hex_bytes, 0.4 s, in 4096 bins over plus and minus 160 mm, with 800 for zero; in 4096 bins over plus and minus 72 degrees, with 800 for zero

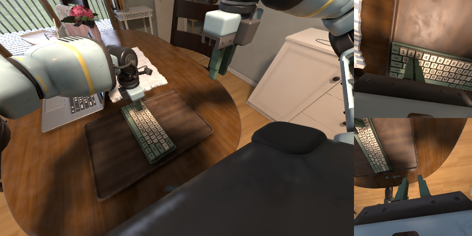R 108 171 285, 0 100 -1, 81 1 58, 25. L -165 378 351, 0 100 1, 58 1 -81, 3. Base. Camera 430, 0 79 61, 100 0 0

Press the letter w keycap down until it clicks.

800800800800800800C387FD7FB7877FC7FE7FD9D0800800800
